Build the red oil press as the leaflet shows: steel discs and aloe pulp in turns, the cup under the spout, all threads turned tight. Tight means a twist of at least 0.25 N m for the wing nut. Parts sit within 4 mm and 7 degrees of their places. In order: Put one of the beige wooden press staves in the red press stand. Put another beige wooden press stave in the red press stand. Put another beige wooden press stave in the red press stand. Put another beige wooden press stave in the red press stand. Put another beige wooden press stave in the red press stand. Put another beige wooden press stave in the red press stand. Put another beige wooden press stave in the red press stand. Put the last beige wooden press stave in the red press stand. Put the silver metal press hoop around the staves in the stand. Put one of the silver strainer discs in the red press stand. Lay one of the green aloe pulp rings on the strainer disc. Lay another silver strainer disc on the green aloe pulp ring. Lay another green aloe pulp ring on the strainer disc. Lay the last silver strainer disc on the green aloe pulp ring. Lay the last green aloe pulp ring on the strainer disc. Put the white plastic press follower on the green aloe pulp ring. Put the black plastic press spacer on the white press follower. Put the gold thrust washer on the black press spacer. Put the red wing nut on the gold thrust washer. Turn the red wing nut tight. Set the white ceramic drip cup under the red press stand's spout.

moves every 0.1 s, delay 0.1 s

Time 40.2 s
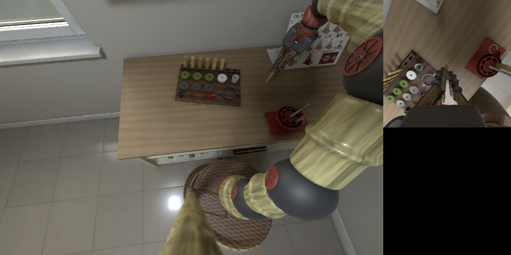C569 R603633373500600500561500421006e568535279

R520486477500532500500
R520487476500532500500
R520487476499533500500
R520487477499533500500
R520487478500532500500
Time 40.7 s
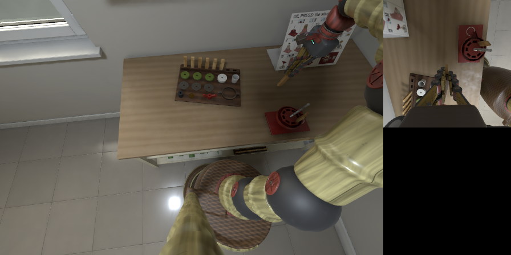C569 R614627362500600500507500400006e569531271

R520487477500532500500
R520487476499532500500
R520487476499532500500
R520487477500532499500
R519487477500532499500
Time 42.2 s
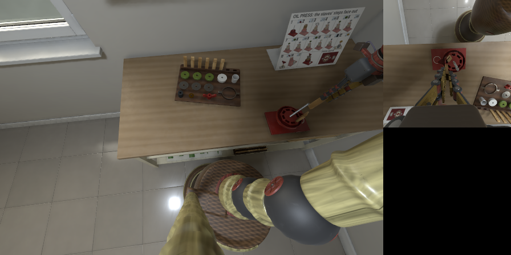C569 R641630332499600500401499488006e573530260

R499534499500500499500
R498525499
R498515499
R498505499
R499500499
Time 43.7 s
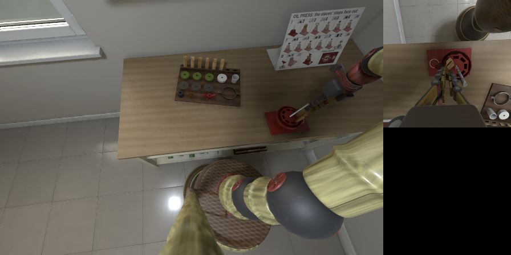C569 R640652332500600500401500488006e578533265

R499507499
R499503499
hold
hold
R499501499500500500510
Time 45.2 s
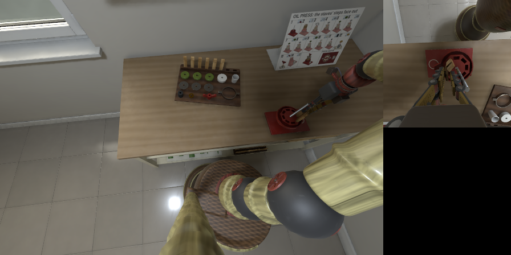C569 R640655332500600500401500488015e578534266

hold
R497499500
hold
hold
hold
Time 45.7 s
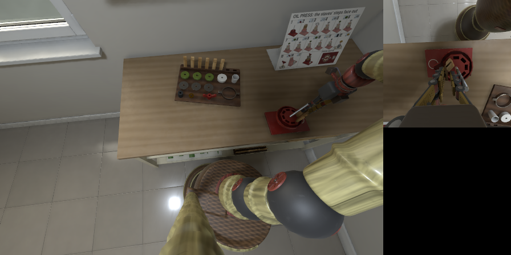C569 R640655332500600500401500488015e578534266

R499493499
R499486499
R499474500
R499465500
R496456503500496500500
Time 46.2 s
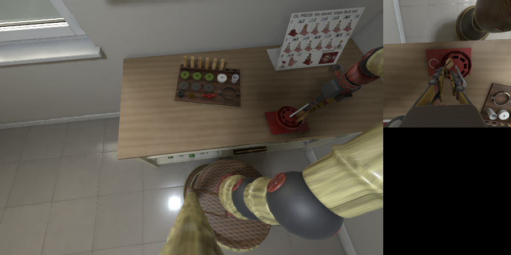C569 R640650332500600500401500488015e577532264

R493454507500490500513
R486462513500481500500
R481474519500474500500
R477487522500469500500
R476495523500468500500
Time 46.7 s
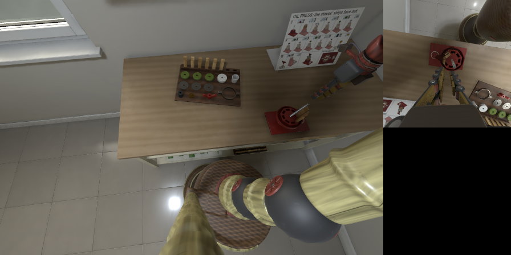C569 R634630339500600500409500459017e571529262

R475502522500467500500
R476505521500467500500
R476506521500467501500
R476506522500468501500
R476506522501468500500
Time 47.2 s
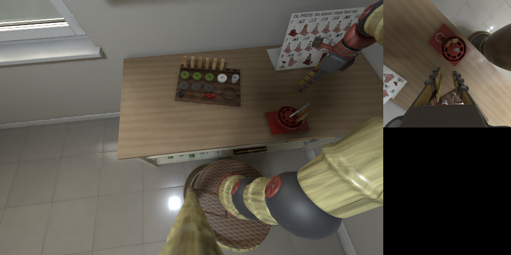C569 R622632350500600499447500415028e570530267

R476506522501467500500
R476505521501467500500
R477506521500467500500
R477506522500468501500
R477506522500468501500
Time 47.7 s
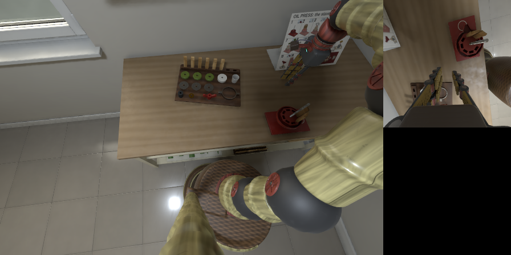C569 R610636362501600499503499400028e568532274

R477506522501467500500
R477506521501467500500
R476506521501468500500
R477506522501468501500
R477506522500467501500
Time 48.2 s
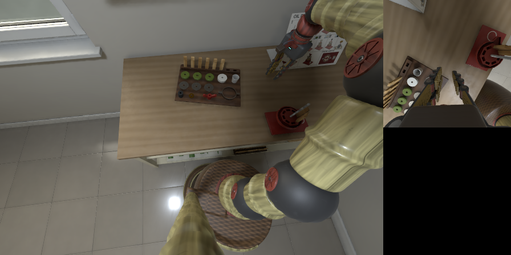C569 R599639373501600500553499415028e567535280

R477506522500467500500
R477506521501467500500
R477506521501468500500
R478506521501468500500
R478506522501467500500
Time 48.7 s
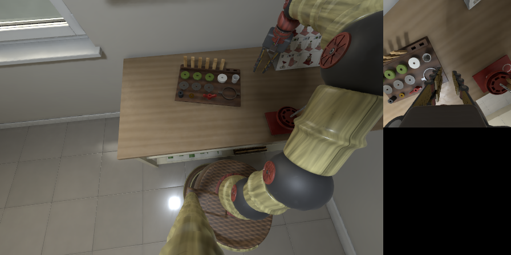C569 R586644385501600499593499464028e564540290

R478506521500467501500
R477506521500467501500
R478506521500468500500
R477506521501468500500
R478506521501467500500
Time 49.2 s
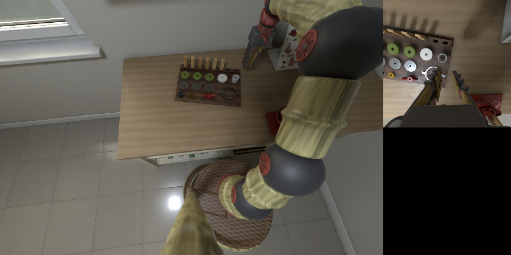C569 R574648397501600499597500522028e560545300

R478506521501467501500
R478506522501467501500
R478506522501467500500
R477506521501467500500
R477506521501468500500
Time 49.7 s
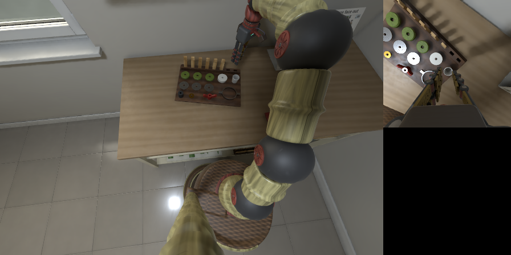C569 R564651408500600499572500569028e557551308

R478505521500468500500
R478506521500468500500
R481506518501471501500
R484507514501476501500
R491506508501486501500
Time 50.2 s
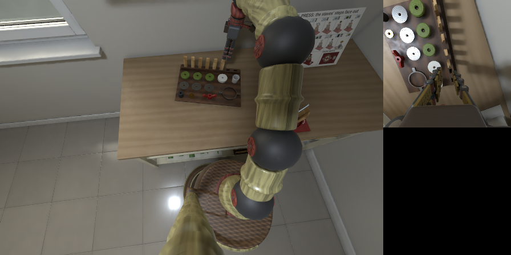C569 R551656420500600499520501598028e552561318

R496507503501494500500
R500505499
hold
hold
hold
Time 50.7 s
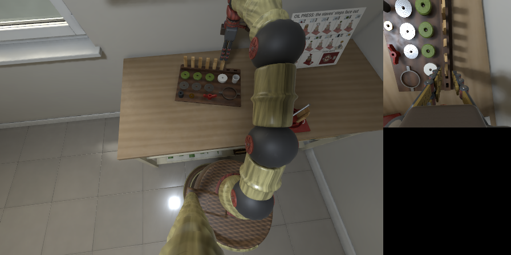C569 R550658421500600500510500599028e551562319

hold
R502499499
R502498498
R502498498
hold
hold
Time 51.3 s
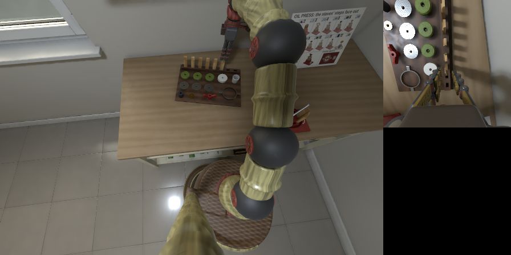C569 R550658421500600500511500599028e551562319

hold
R501502498
R501506498
R501513498
R502517499
R502515498
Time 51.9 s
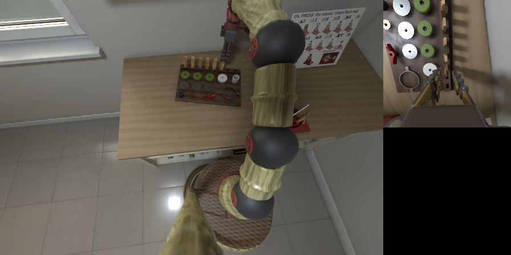C569 R550662421500600500511500599028e551563320

R501509498
R501502498
hold
R501498499
R500498499500500500472
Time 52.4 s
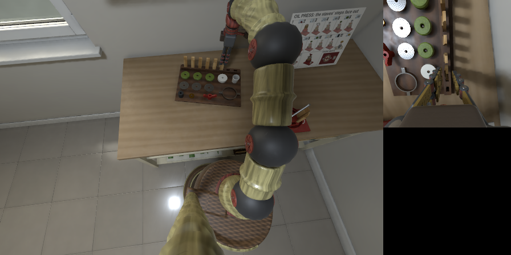C569 R550667421500600500511500599028e551564321

hold
hold
hold
hold
hold
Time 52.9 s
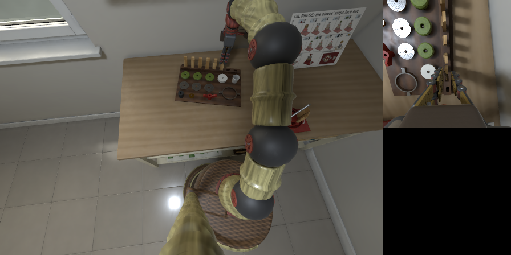C569 R550667421500600500511500599012e551564321

hold
hold
hold
hold
hold
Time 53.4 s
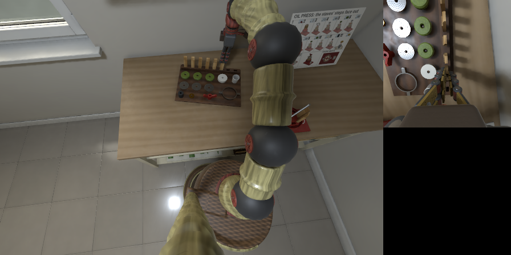C569 R550667421500600500511500599006e551564321

hold
R501493499
R501487499
R502478497500501501500
R504474494500504501500
R511477488500513500500
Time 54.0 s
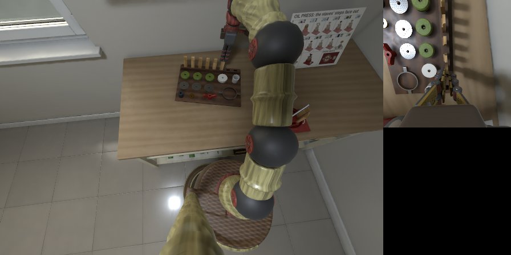C569 R551661421500600500512500599006e552561319

R517484480500522500500
R522487474499529500500
R525487472499532500500
R526488472499533500500
R526490471499533500500
